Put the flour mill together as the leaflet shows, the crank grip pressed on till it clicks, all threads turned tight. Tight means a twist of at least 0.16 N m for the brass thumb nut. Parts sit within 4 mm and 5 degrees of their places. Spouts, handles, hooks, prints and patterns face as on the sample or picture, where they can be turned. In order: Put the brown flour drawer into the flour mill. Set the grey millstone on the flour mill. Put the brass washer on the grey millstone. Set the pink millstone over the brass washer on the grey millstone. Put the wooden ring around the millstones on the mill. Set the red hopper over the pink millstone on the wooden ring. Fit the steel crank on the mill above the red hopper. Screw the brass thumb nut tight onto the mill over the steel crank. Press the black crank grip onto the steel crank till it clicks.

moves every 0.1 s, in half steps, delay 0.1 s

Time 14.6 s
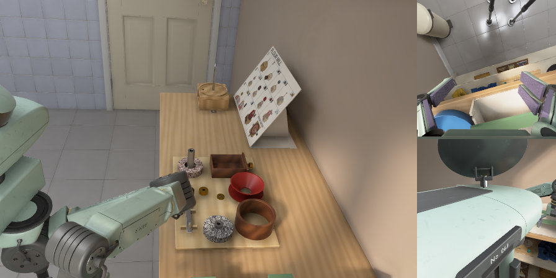C535 R460681343500600500522500598120e491658418

hold
R500494500
R500482500e500482500
R500464500e500464500
R500452500e500452500
R500446500e498450499
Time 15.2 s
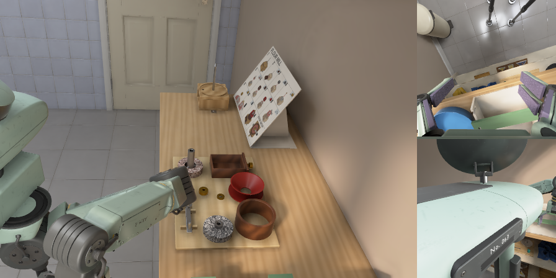C535 R460676342500600500522500598120e491654418

R500452500e498456499
R500462500e500462500
R500466500e502464501
R500472500e504466502
hold
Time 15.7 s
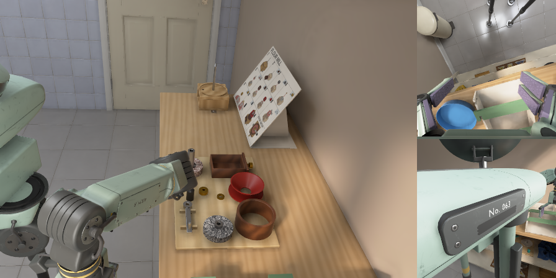C535 R460664342500600500522500598120e491643418

hold
hold
hold
hold
hold
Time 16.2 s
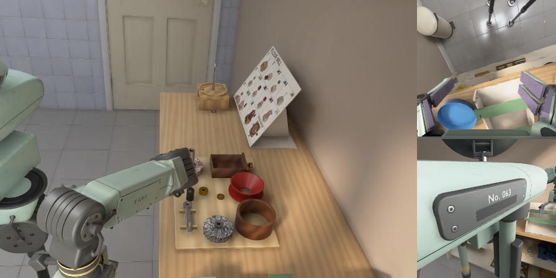C535 R460663343500600500522500598120e491640418

B500502501
B499505502
B499508503
B499511503
B499515504
B498518506
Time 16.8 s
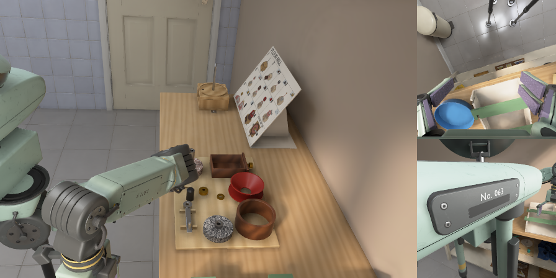C535 R461663346500600500521500598120e492640422

B497521507
B497523508
B497527509
B497529510
B496532510
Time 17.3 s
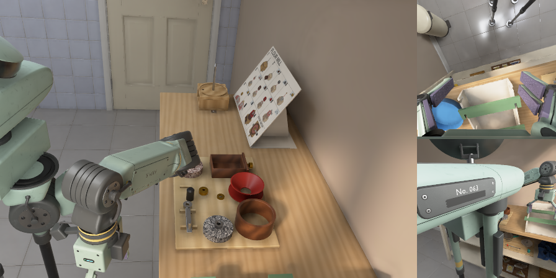C535 R464663359500600500519500598120e493640437

B496534511
B496536512
B496538513
B495539513
B495541513
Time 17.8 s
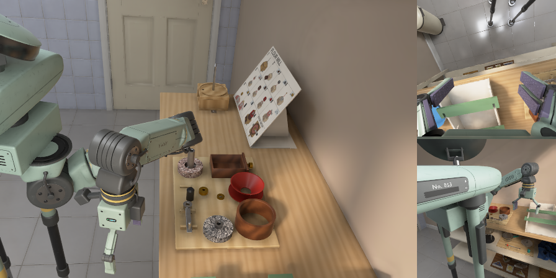C535 R468663381500600500515500599120e493640462

B495543514
B495545515
B494546515
B494546515
B494546515
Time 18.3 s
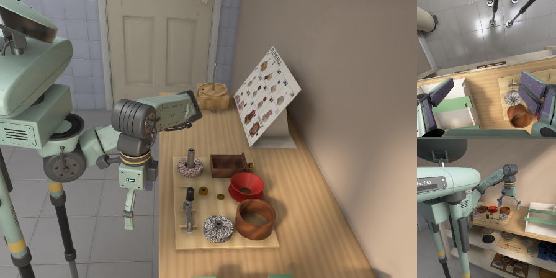C535 R471663410500600500509500600120e492640492

B494546515
B494546515
B495546516
B495545515
B495544515
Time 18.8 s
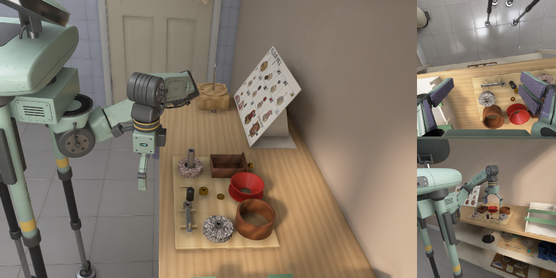C535 R473663441500600500504500600120e490640525

B494544515
B495542514
B495541513
B495540513
B495538513
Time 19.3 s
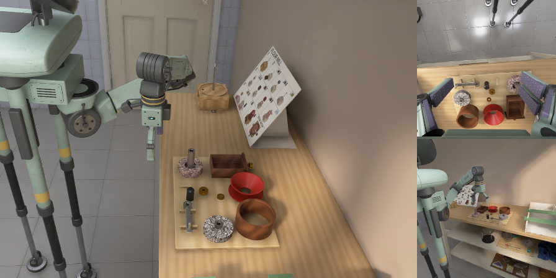C535 R473663471500600500498500600120e485640555

B496537512
B496535511
B496533511
B496530510
B497527509
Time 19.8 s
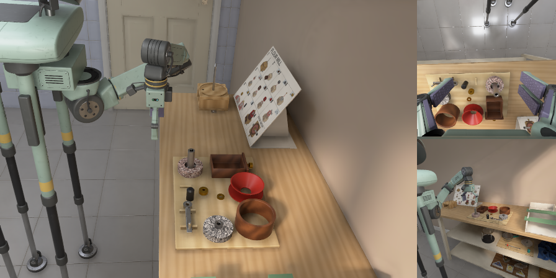C535 R472663499500600500493500600120e481640580

B498524508
B498521507
B498518506
B498515505
B498512504
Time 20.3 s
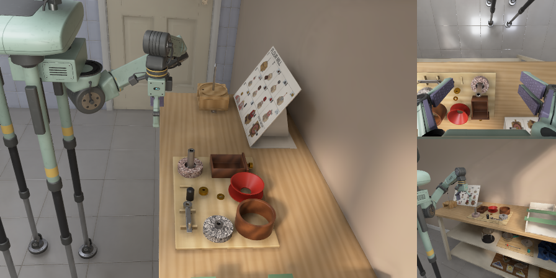C535 R471663515500600500491500600120e477640596

B499509503
B500506502
hold
hold
hold
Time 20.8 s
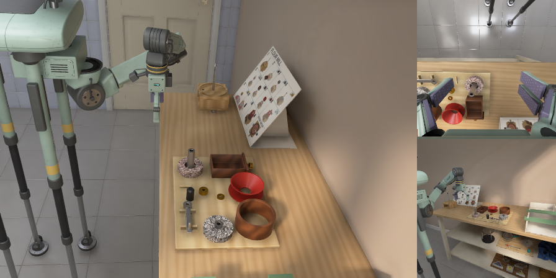C535 R470663520500600500490500599120e476640602

hold
hold
hold
R504500497500498500500
R508498493499490502500
R519498485498480504500e506500489
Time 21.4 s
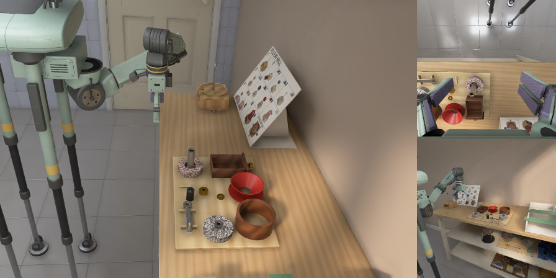C535 R470663520500600500490500599120e476640601

R530498477496468507500e511506483
R544498469497454510500e513504480
R555498464497444510500e513500475
R566502460499434511500e514498469
R576508459501424512500e515502467
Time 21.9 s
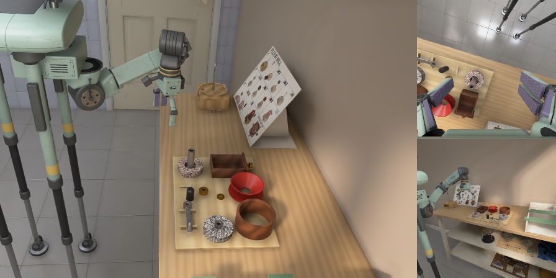C535 R478662514494600497462500592120e479640596

R589512456502414513500e517504464
R598518459503408511500e517502459
R605524463508402511500e515500458
R611532470511396510500e514500456
R614536477511394508500e513502455
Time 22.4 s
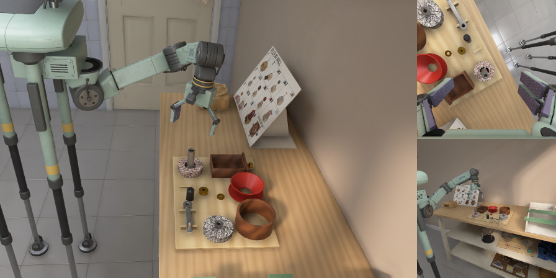C535 R501665503486599492409491541120e483641586

R616538486513392505500e511500454
R613538496514392503500e510502455
R610538506516394499500
R602536513514402499500
R594532520514408496500
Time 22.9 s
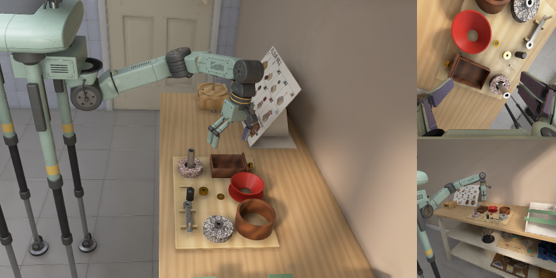C535 R533676500487599492422485439120e486641572

R584526526513416493500
R575520528514422491500
R564514529511432492500
R550510524508444493500
R537506520506458492500
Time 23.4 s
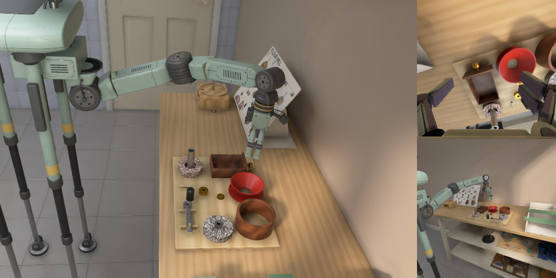C535 R554682507496600497485496401120e488642562

R526504516506472494500
R515500510503484495500
hold
hold
R500500500500500500500
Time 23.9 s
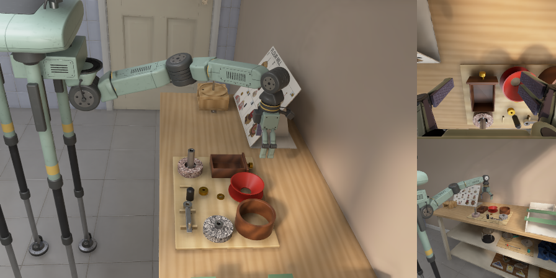C535 R561683510500600500509500400120e488642560

hold
R500502500500500500460
R495510502500500500460
R491518504500500500460
R490522506500500500460
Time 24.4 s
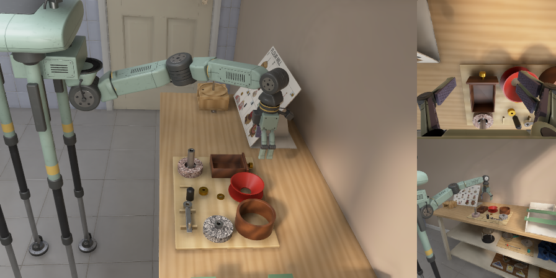C535 R560685510500600500509500400110e488642561

R489524508499500502460
R487526507499500502460
R489526508500500500460
R489526508500500500465
R490528506
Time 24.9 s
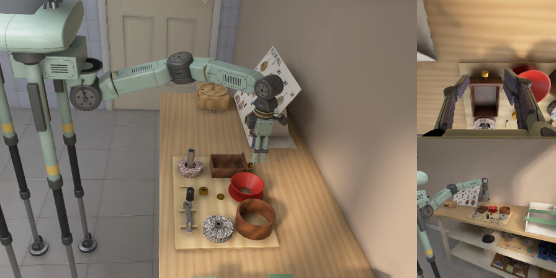C535 R557691512500600500509500400065e488644568

R494536503
R496546503
R499552502
R500552500
R500540500
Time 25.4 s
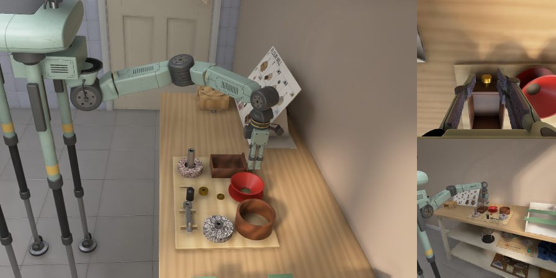C535 R556702513500600500509500400044e488648573

R500528500
R500512500
hold
hold
R500500500500500500460
R500500500500500500460
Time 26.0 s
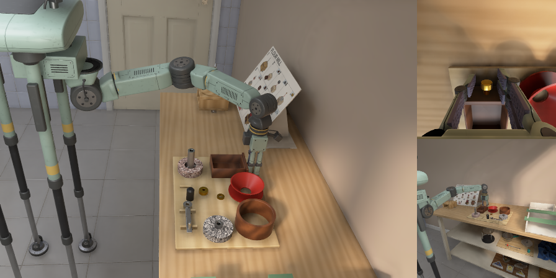C535 R556707513500600500509500400044e489651574

R500500500500500500460
R500500500500500500461
hold
hold
hold
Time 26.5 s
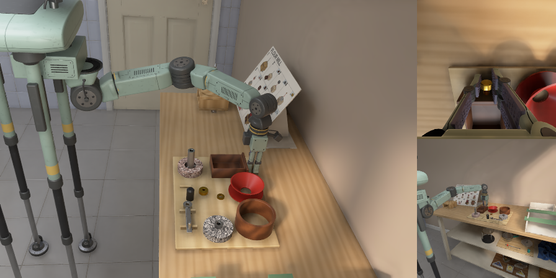C535 R556707513500600500509500400020e489651574

hold
hold
hold
hold
hold
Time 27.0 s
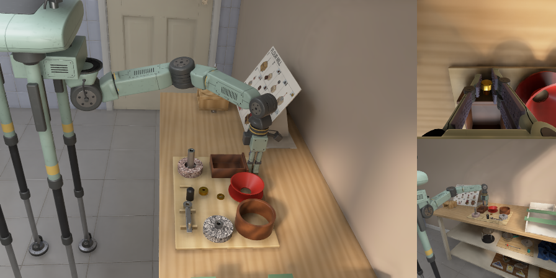C535 R556707513500600500509500400019e489651574

R500484500
R497464501
R486442513500508500500
R472432528500516500500
R458448541499534502500
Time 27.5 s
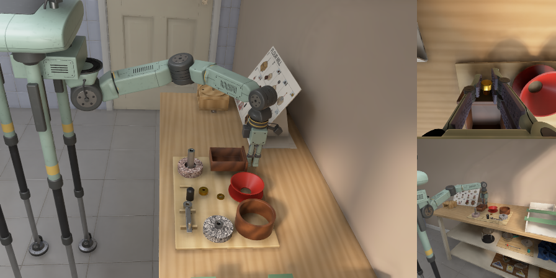C535 R555701514500600500507500400019e488648575

R450474548501550503500
R452490549501558503500
R454492544501558503500
R455494542499560502500
R459494539499558502500
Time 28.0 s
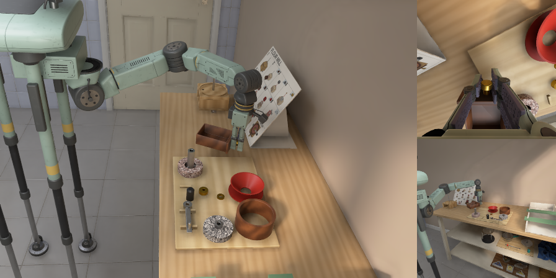C535 R541693527500600500460500408019e482643591

R462496539501558503500
R463496537502558501500
R460496538500560500500
R458496541499558502500
R457496543501558503500
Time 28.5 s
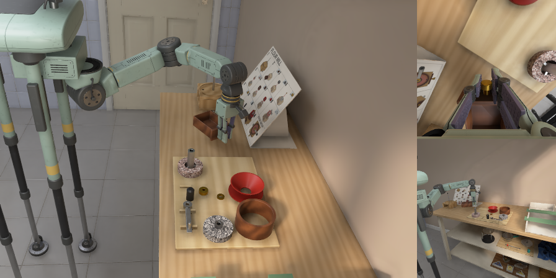C535 R532692536501600500421501438019e475644605

R454498544502558501500
R446498551502558501500
R440496559501558503500
R440496559501558503500e445500557
R448498552501558503500e446486546
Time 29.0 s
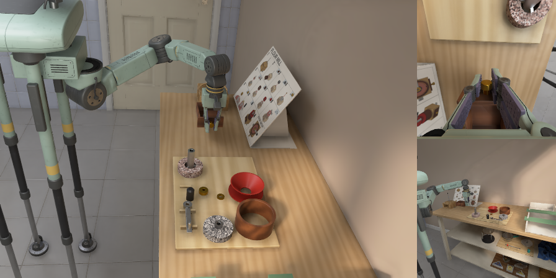C535 R517691550501600500400501493019e465647620

R455500542502558501500e455494537
R463500537502560501500e463506532
R466500534502558501500e459490526
R467498532502558501500e460488524
R468498531502558501500e467504523
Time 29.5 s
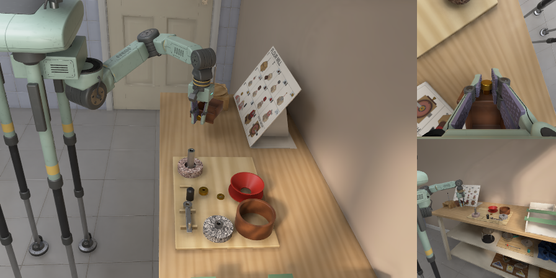C535 R506691561501600501411500545019e452646630

R469500529502558501500e466502523
R468502531502558501500e457492522
R468500531500558500500e459500521
R467500532500558500500e455498521
R466500534502560501500e450494521
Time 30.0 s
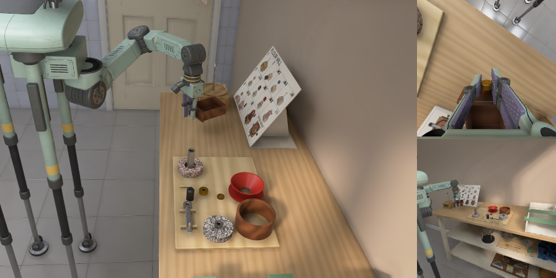C535 R498691568501600501442500581019e441646637

R463500535502556501500e452504522
R464500533500548500500e449502520
R469500529500536500500e450488514
R477500522502524501500e460490511
R487500511502512501500
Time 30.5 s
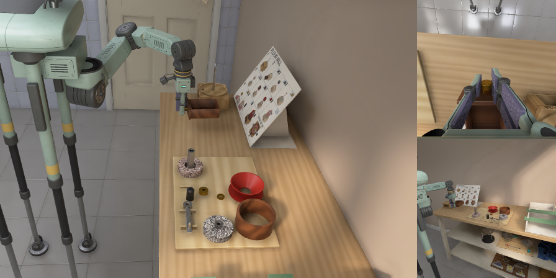C535 R488691577502600501486500599019e428645642

R495500504500504500500
hold
hold
R493500510
R481502524
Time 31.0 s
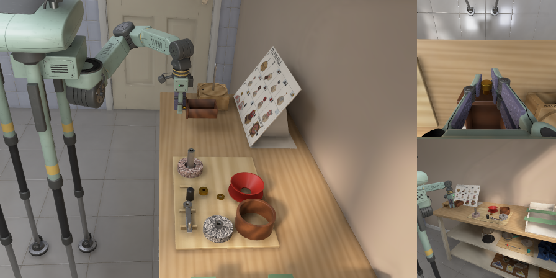C535 R487691578502600501490499599019e425645643

R464504542
R451506558e409502518
R443508569499500502500e390492512
R438510576e387508508
R439514581e395534506
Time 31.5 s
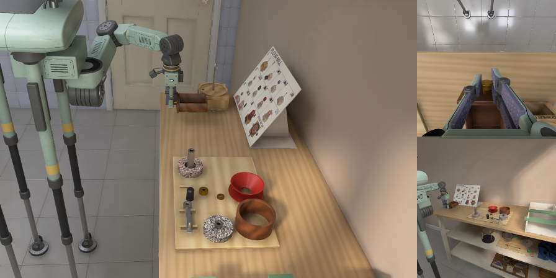C535 R475693592501600500490500599019e407647646

R447520587e402542501
R460526589e416542496
R470532591e427520489
R482538590e438500485
R491538586502500501500e454502489
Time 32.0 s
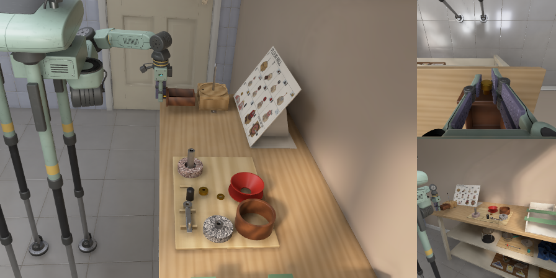C535 R464700615501600500490500599019e382656646

R501532571
R511524551
R521514529
R525504513
R518500505
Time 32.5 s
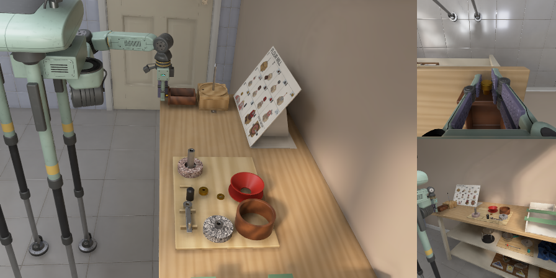C535 R466706629500600500490500599019e377658645

hold
hold
hold
R507500499
R515500501
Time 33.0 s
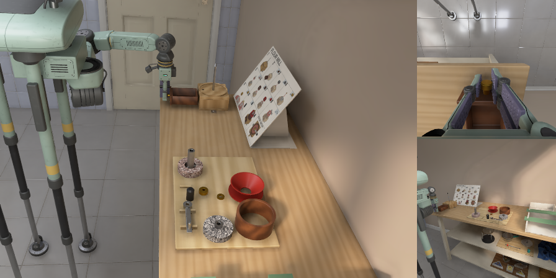C535 R467706630500600500490500599019e379658646

R521500502
R523500503501500498500
R534500504
R547500505
R559500504
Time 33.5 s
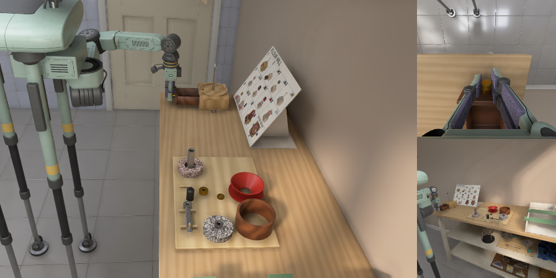C535 R475707631501600501490499599019e385658647

R565500505
R567500506
R565500505
R556500505
R547500505
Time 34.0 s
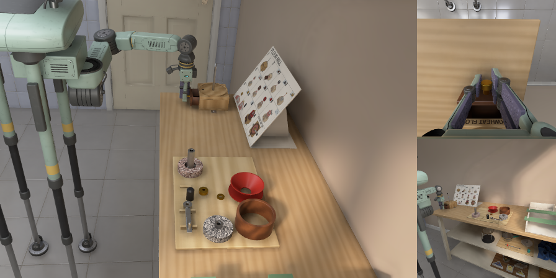C535 R491707632500600500490500599019e401657648

R534502504
R524502501
hold
R504500500
hold
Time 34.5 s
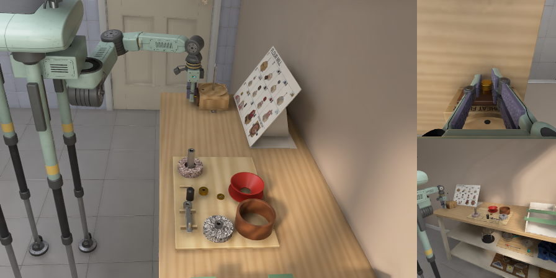C535 R498707633500600501490499599019e409657648

hold
R500500500
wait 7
R500500500500500500520
hold
hold
hold
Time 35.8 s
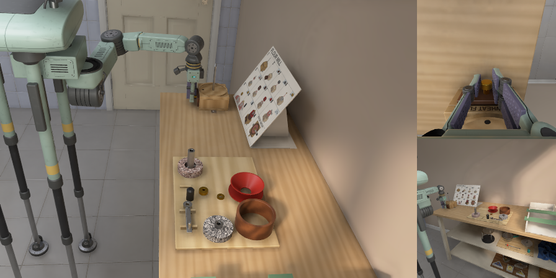C535 R498707633501600501490499599026e409657648

hold
hold
R498496499
R496484495
R491466491
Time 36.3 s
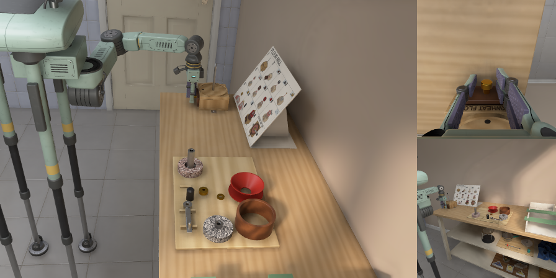C535 R498707633501600501490499599039e409657648

R482442483
R472424472
R471420448498498499500
R477434429496492500540
R488456408491482500540
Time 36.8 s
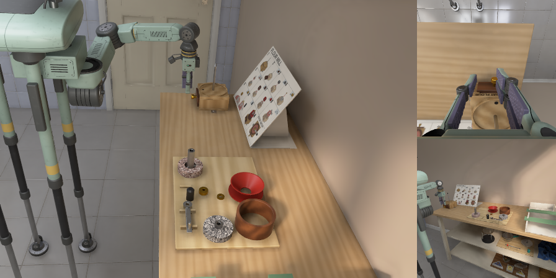C535 R493692626501600501489500599039e406649647

R498482397486474497540
R504494389483468493540
R506500386482462491540e512486495
R507500388482458491540
R507500388481454488500
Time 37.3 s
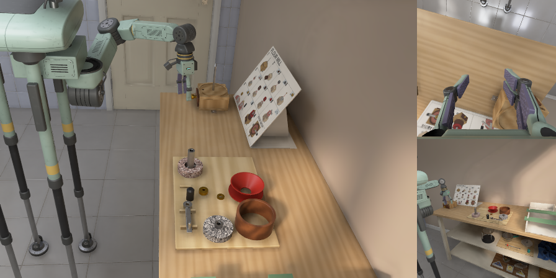C535 R492686596509599490462513592075e409644645

R508500387481452485500
R508502387482452483500
R510500387483454482500e527484492
R511502388485456481500e549492489
R515502390487458482500e575496483
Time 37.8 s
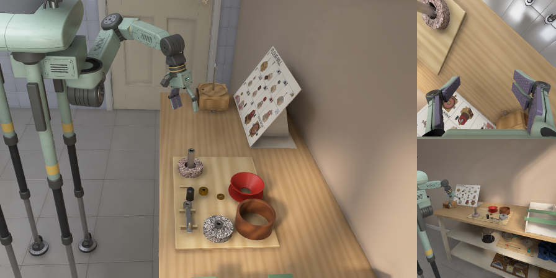C535 R494686569526595483433530568101e413638643

R516502389489460483500e598494473
R517500391492466485500e619502463
R518502389494470486500e641512443
R519502390494474494500e641510425
R520502393492474503500e633510410
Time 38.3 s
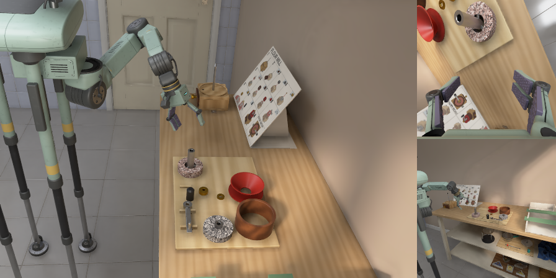C535 R498686538545588489420546538101e442637633

R520502393490470511500e614496400
R522506394485464515500e602508396
R523504392483460516500e593518393
R523506392480456517500e575512397
R524506395477454517500
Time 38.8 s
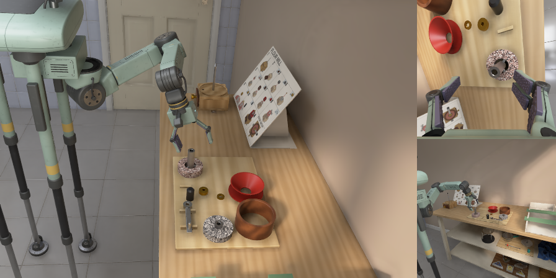C535 R504687509538592492408538505101e472639607

R526504396475452516500
R529504398473452513500
R530506400472452510500
R530506396471450507500
R531504399470452505500
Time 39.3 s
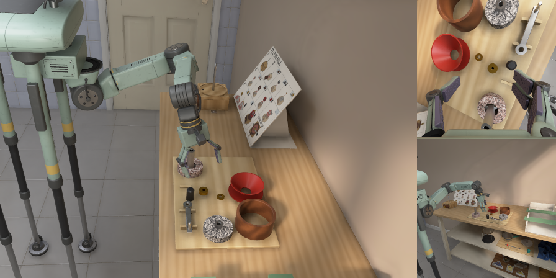C535 R511689484530594487411523462101e484640582

R533504395470454502500
R534504393470454500500
R533504395474460498500
R532506397477466497500e504518419
R530514409482472495500e502522420
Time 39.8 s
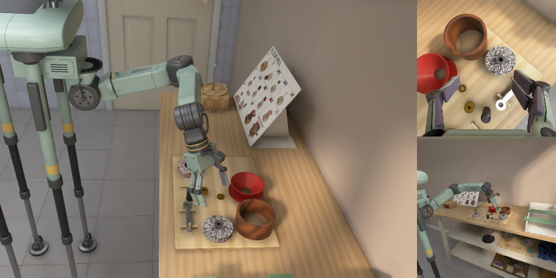C535 R520690454536590477437506423101e488643559

R525524423487480495500
R515528454491490495500
R508528484
R504518500
hold
